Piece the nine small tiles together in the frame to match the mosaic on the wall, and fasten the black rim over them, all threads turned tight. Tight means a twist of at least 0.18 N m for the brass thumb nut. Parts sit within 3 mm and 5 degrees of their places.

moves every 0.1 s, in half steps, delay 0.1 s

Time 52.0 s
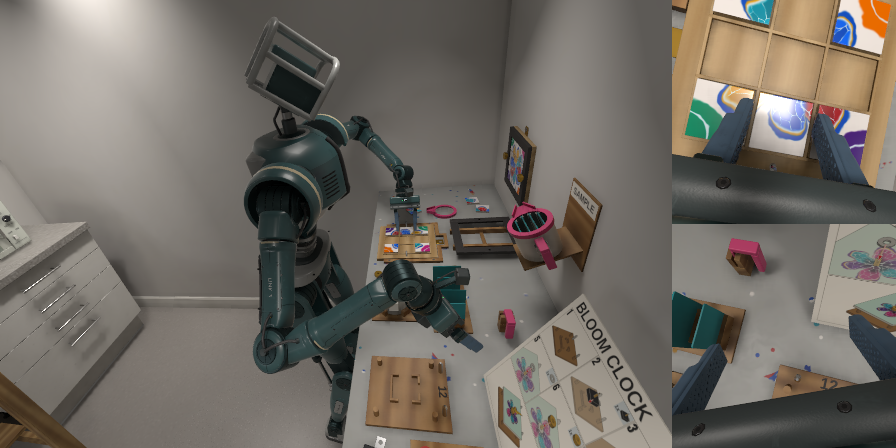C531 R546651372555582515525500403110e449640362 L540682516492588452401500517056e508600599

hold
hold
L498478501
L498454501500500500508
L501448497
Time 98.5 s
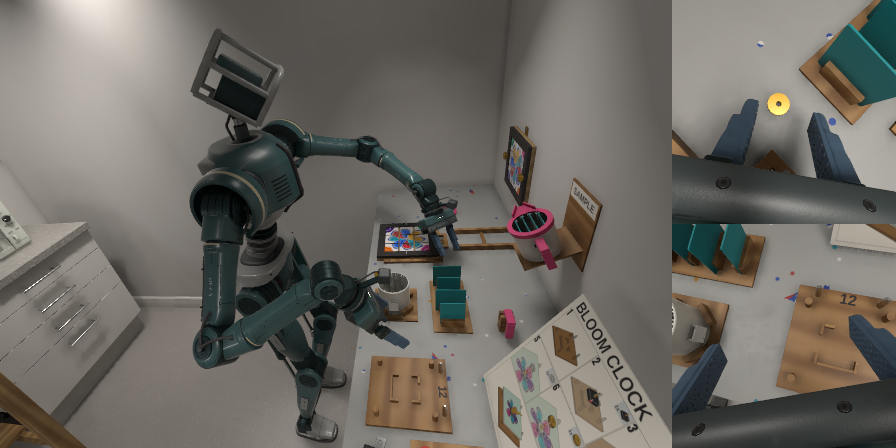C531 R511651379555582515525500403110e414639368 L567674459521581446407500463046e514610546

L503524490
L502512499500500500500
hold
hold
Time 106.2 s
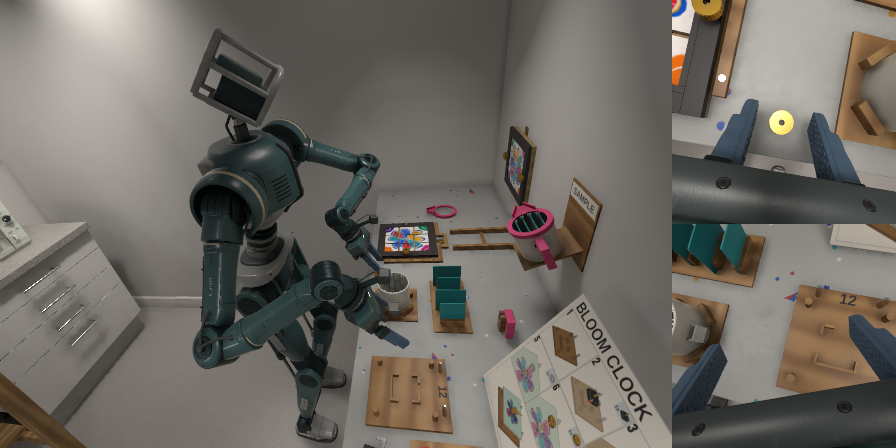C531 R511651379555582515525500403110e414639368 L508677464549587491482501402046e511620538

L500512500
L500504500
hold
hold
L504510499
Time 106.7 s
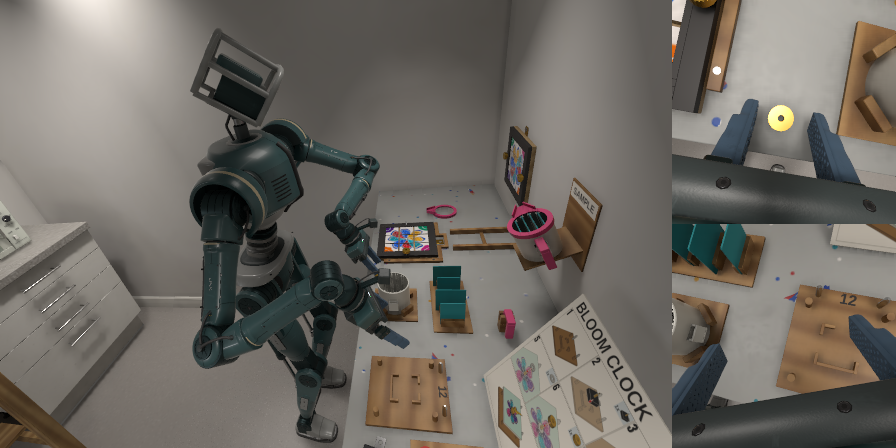C531 R511651379555582515525500403110e413639368 L508679464549587491482500402046e510621537

L506522498500500500495
L504528499
L503526501499500498493
L500520500
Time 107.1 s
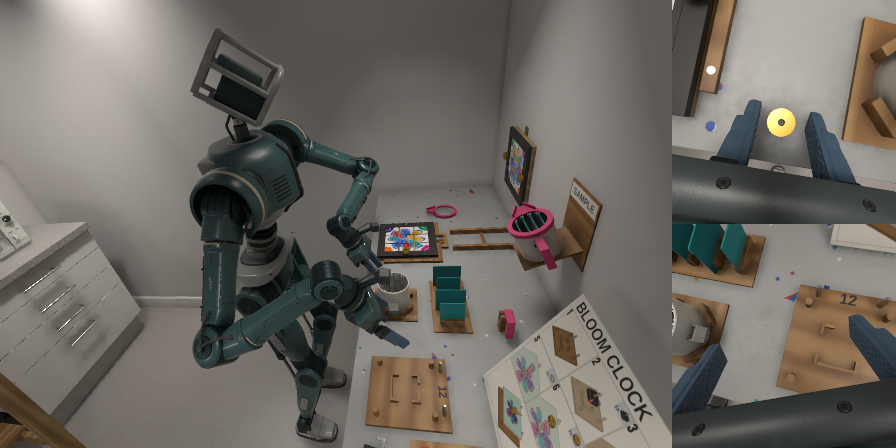C531 R511651379555582515525500403110e413639368 L509683463549587491482500402037e509622537

L500512500
hold
hold
L500500500500500500487
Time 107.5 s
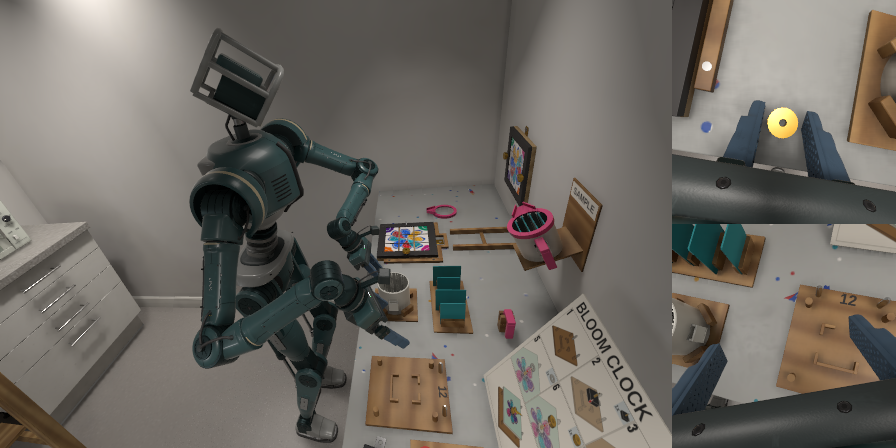C531 R511651379555582515525500403110e414639368 L508686463550586491482500402035e508624537

hold
hold
hold
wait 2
L500468500498500501490
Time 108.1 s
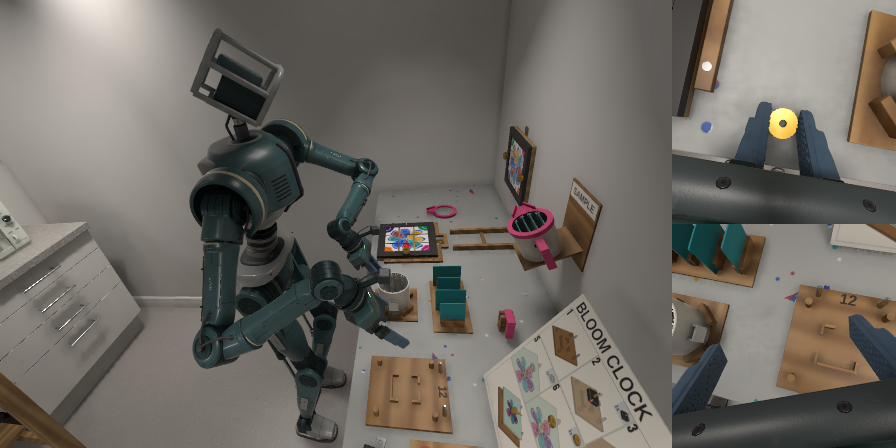C531 R511651379555582515525500403110e414639368 L508686464550586491482500402024e508624537

L500438500498500501490
L503432503500500500490
L506444510
L520466533e512470536
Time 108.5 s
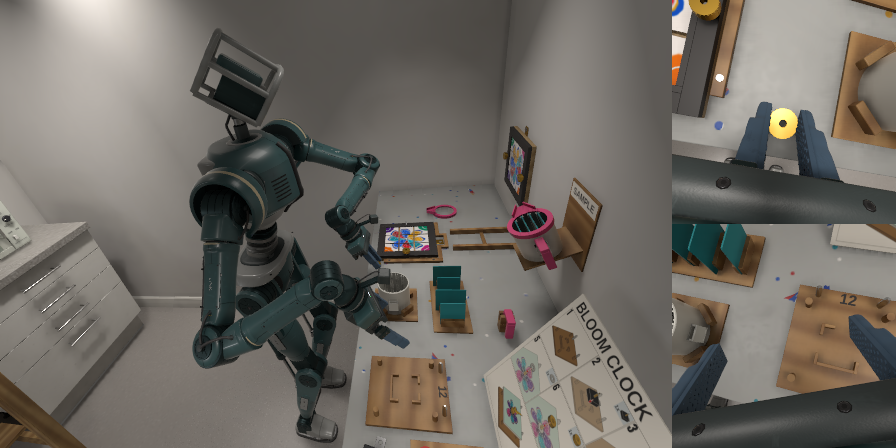C531 R511651379555582515525500403110e413639368 L509672465549587490482499402023e511618539

L535486559
L549498588
L559500608
L564502616
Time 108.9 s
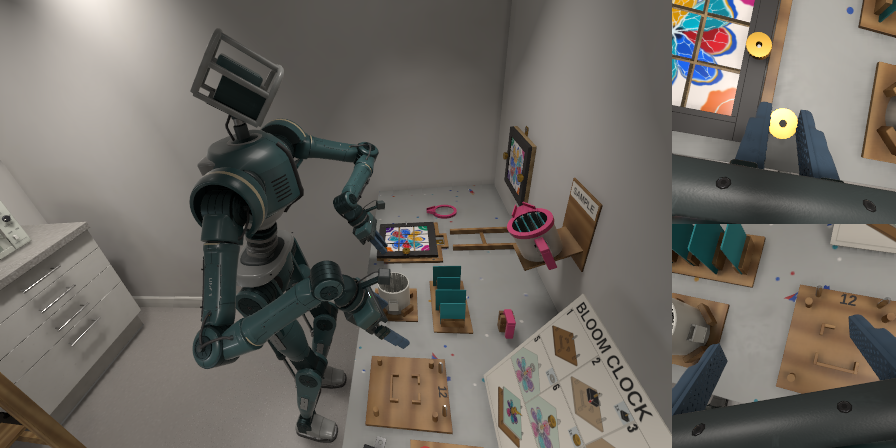C531 R511651379555582515525500403110e414640368 L519671482549587490482499402023e510612560

L567500618e459452622
L566500620e449448613
L564500616e441456599
L564502616502498499500e437464586
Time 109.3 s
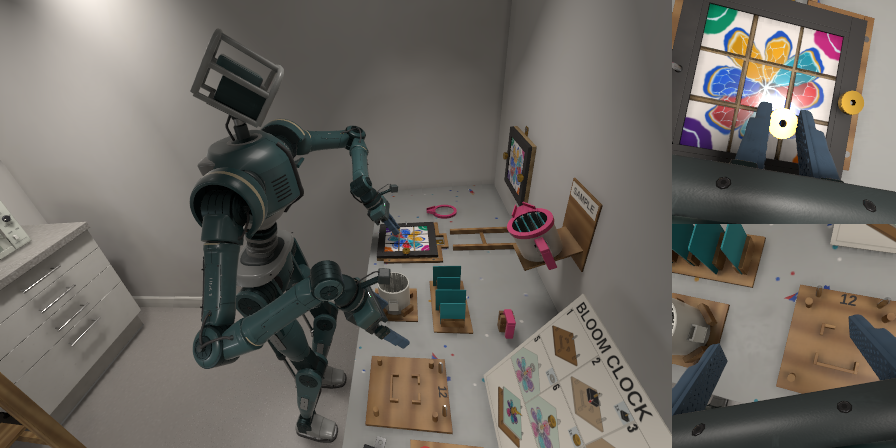C531 R511651379555582515525500403110e414640368 L533671508549587490482499402023e499601585

L559506608e443470566
L544512583
L533518560
L516518530
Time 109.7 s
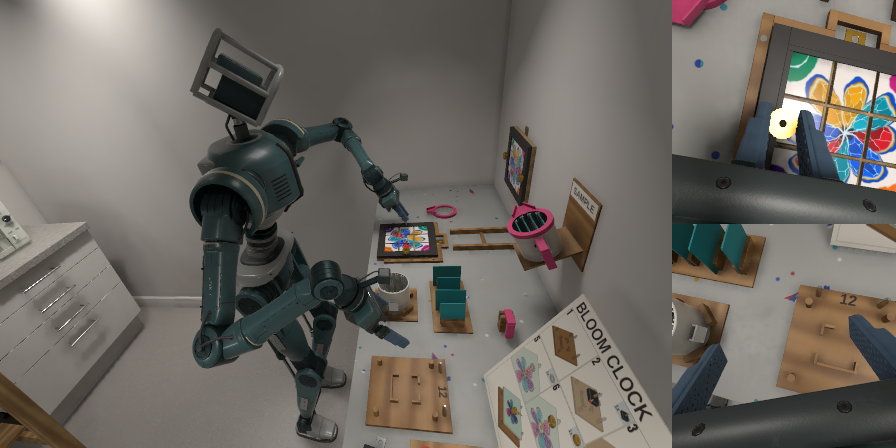C531 R511651379555582515525500403110e413639368 L544674527549587491482500402023e489597595

L506512510
hold
hold
hold
hold
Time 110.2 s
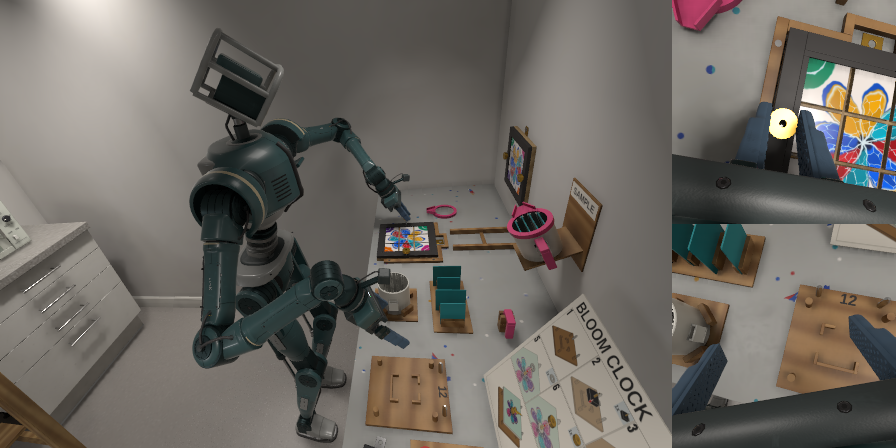C531 R511651379555582515525500403110e413639368 L545675528549587491482500402023e489598596

hold
L499500498
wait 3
L496504500
L494508500
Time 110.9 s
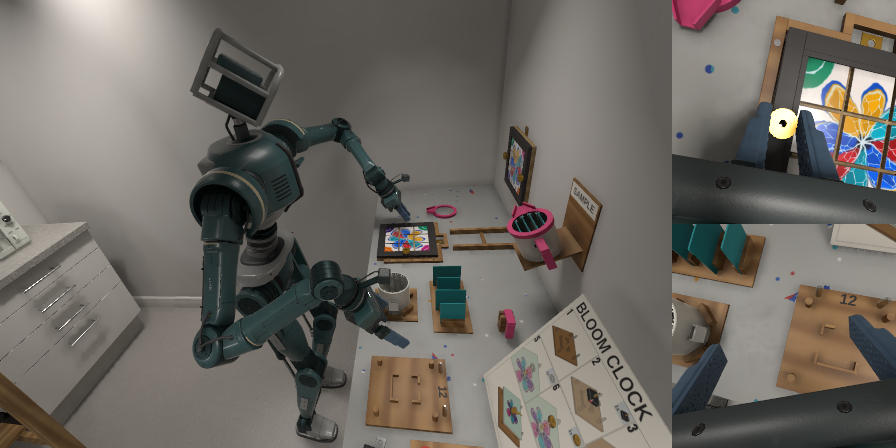C531 R511651379555582515525500403110e414639368 L544675528549587491482500402023e489598596

L496508501
L500506500
L500508500
L500508500
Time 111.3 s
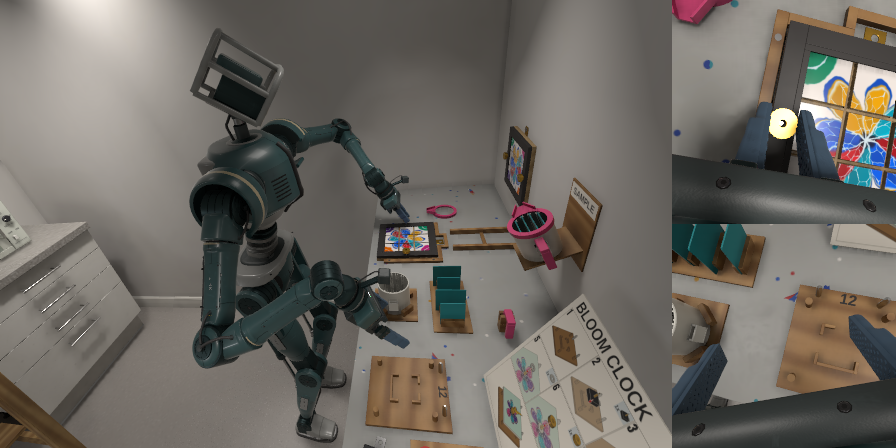C531 R511651379555582515525500403110e414639368 L544677528549587491482500402023e489598595

L500508500
hold
L500502500
hold
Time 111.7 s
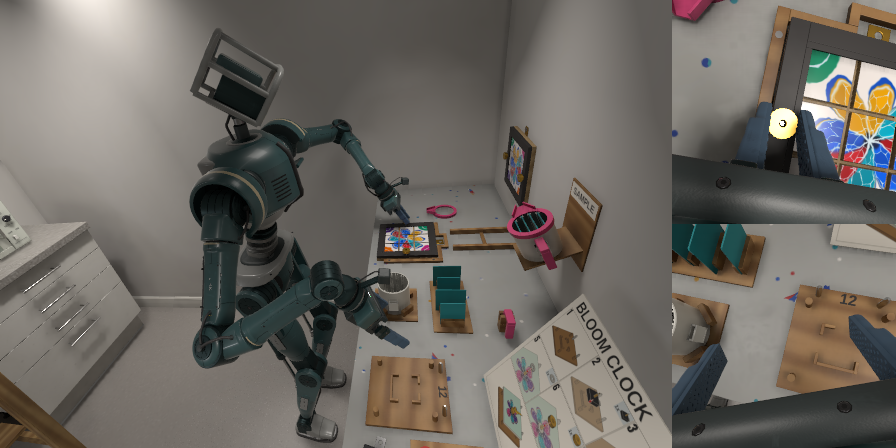C531 R511651379555582515525500403110e414639368 L544678528549587491482500402023e489599595

hold
R500500506500494500460 L500504500
R503500518499486503460 L500506500500500500513
R510500541496464506460 L500504500
R515502565496442510460 L500502500
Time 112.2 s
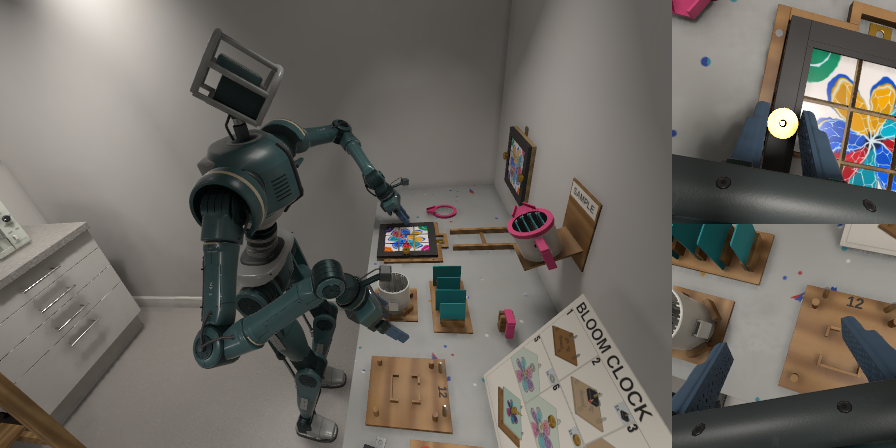C531 R512651384551583521539500408089e417638366 L544679528549587491482500402036e489600595

R516502582492426512460e578484486 L500490500
R517502595489416511466e597490500 L500482500501500502504
R518500598489412509500e608490512 L500482500499492503500
R518500598486412508500e613480517 L501488502500482504500
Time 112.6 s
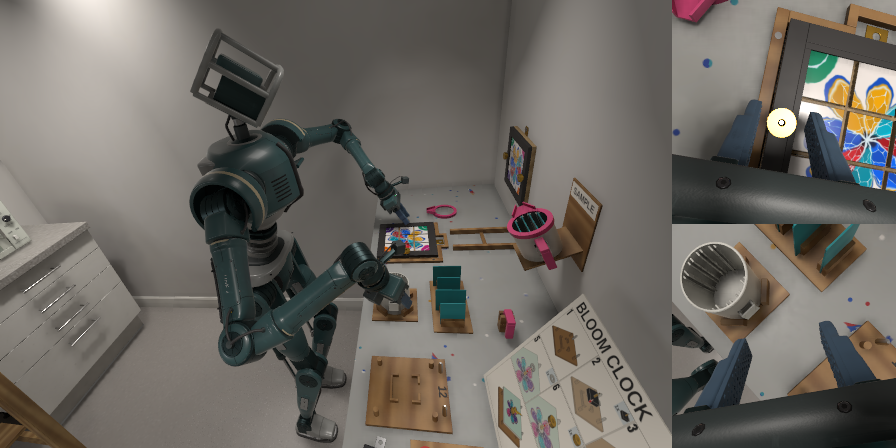C531 R516651404524589539585500448053e437635366 L544676528549587492485500401040e489599595

R516500599485412506500e611462513 L501494502499466509500
R516500599484410504500e609444514 L501498502499452513500
R515500595485410500500e605440525 L501500504498442516500
R516502597483410496500e604440538 L500502504499436518500
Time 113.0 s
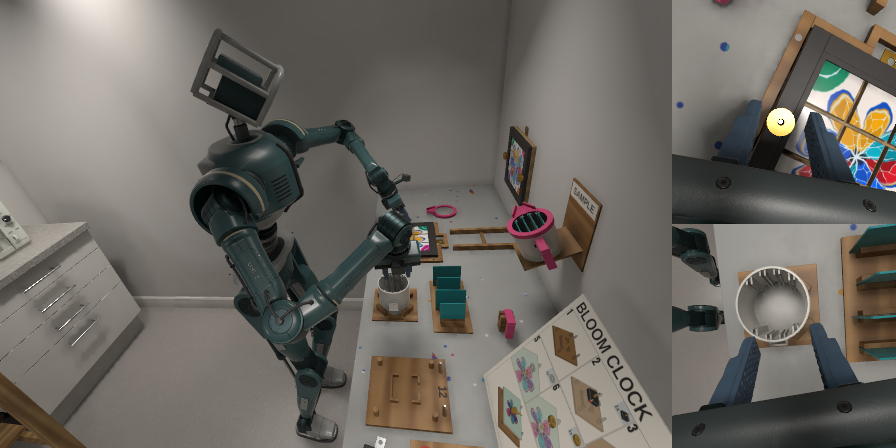C531 R519651423498594535600500505046e455627368 L544675529542590504513499401040e493599592

R516502593484412493500e597442549 L498504505496434517500
R516500593488412492500e591442560 L500502504492434516500
R516500593489410489500e580450571 L498500505489434515500
R517502590488410487500 L498502505488434513500
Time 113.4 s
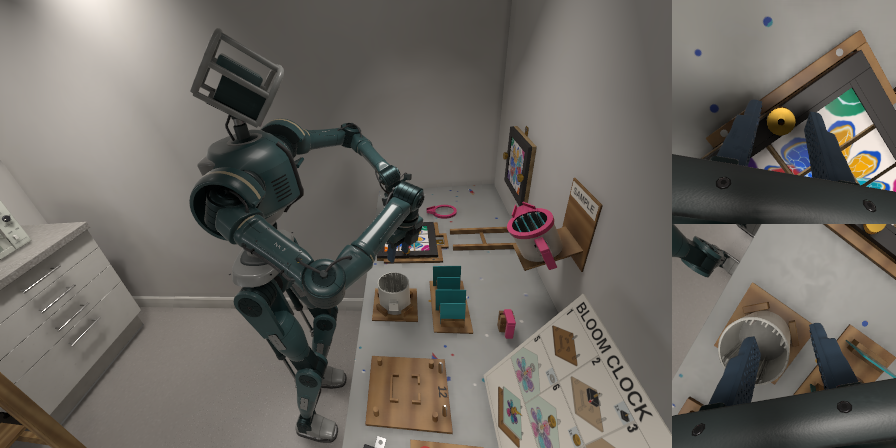C531 R523651446483597515568500573046e482612383 L544676530522596518564500423040e499602584

R519502589491410484500 L497502503487434512500e507502491
R523504588495410483500 L495502504487434510500
R527506588497410482500 L496500500484434509500
R530514589500412483500 L494502496483434507500
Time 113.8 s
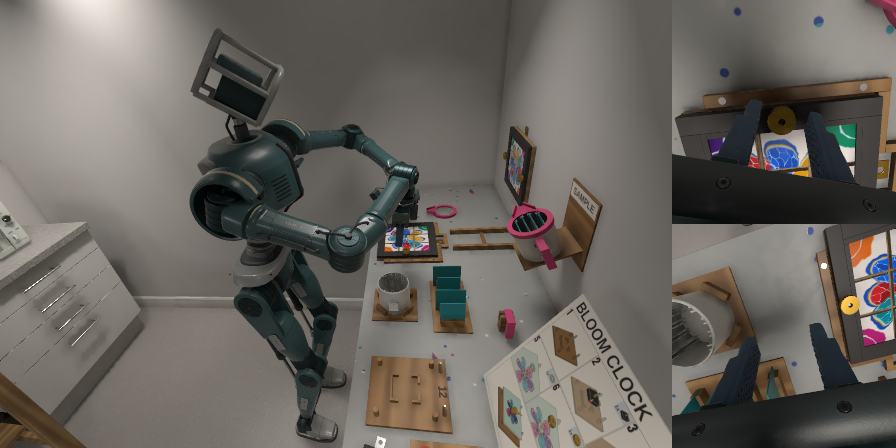C531 R528652465490600500506500600046e492606403 L543676530505599514593500464040e500603583

R529538583503420486500 L496502495483436505500
R525566572504432488500 L497502493484438502500
R514582546503456490500 L499502492487448499500
R507584523502478495500 L500502494488460498500
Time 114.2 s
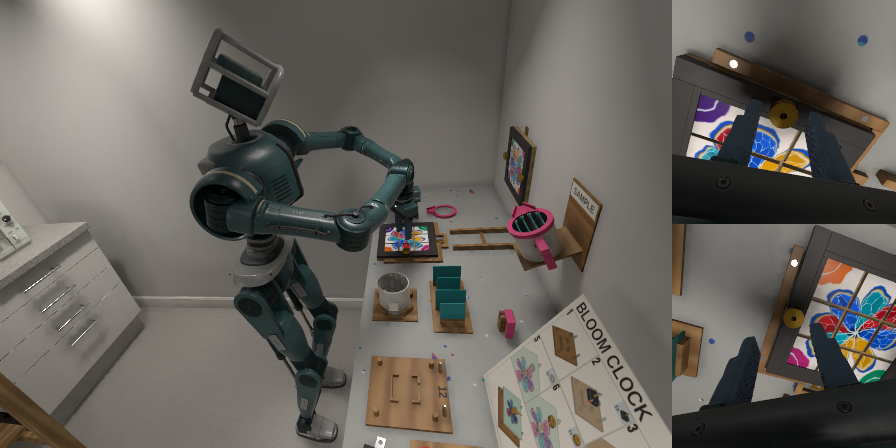C531 R533663480498600499459500591046e495607415 L542677529499600504600500505040e498605584

R503564507 L500500496493476499500
R501536502502498499500 L499500498497488499500
R500514500
hold
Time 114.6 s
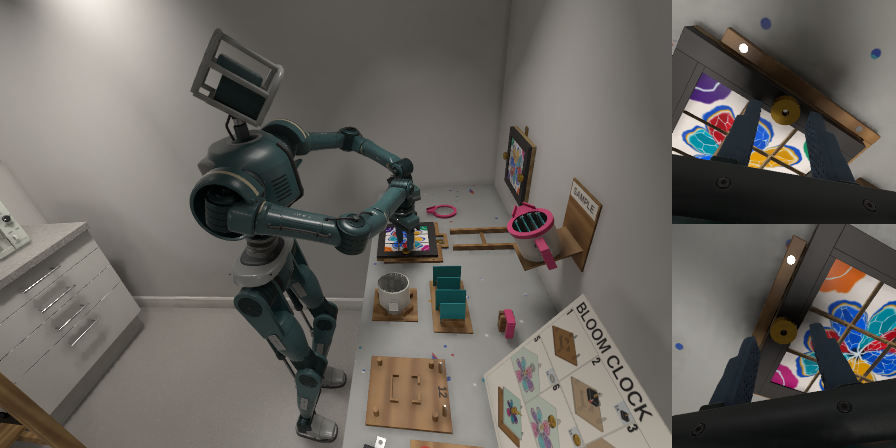C531 R534674482500600500453500588046e493612419 L542677528500600500598500522040e497606586

R499500498
hold
hold
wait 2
Re506486498
